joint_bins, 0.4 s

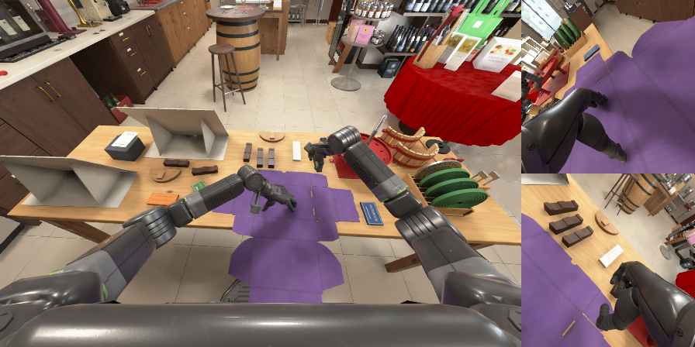R joints 42 33 -40 85 39 -73 20, 556 -225 903, -12 -2 -99, 98 18 -12, 26, tips 16 19 107, 16 75 108, 6 43 74, -9 40 66, -22 39 60. L joints 42 13 -66 81 66 -59 -39, 395 -73 816, 0 -2 -100, -1 100 -2, 96, tips 15 12 123, 21 -106 124, 4 -106 125, -13 -107 122, -28 -104 102. Torso joints 380. Base. Head 0 52. Camera 69 -1 1465, 62 0 -79, 0 -100 0

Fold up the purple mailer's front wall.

124 100 119 96 92 148 155 68 128 128 128 128 128 128 128 128 128 128 128 128 128 128 128 126 126 127 122 128 131 123 255 128 128 128 128 128 128 128 128 128 128 128 128 128 128 128 128 128 128 128 128 128
